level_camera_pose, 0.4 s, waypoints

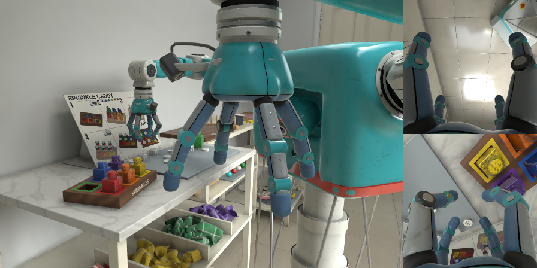R -187 196 1003, 0 100 0, -97 0 25, 49, tips 0 -31 123, 32 0 123, 0 31 123, -32 0 123. L 43 96 297, 0 100 0, -27 0 96, 126, tips 0 73 123, 73 0 123, 0 -73 123, -73 0 123. Base. Camera 335, 0 18 98, 100 -1 0
R453549501500600500403500525049t500500500i500500500m500500500r500500500 L511524324500600500473500596126t500500500i500500500m500500500r500500500 B500500500

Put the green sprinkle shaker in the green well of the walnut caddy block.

R469549525501600500403500525049
